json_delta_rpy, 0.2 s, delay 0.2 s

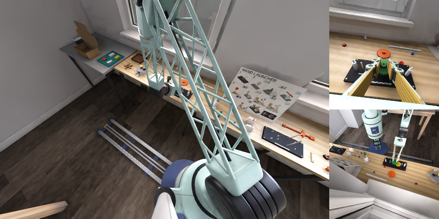R 768 135 92, 71 -44 -55, -53 -85 0, 27. Base. Camera 50 213 804, 54 3 -84, 5 -100 0

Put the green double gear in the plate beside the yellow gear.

{"arm": {"position": {"x": 0.1, "y": 0.0, "z": -4.5}, "grip": 0.00}}
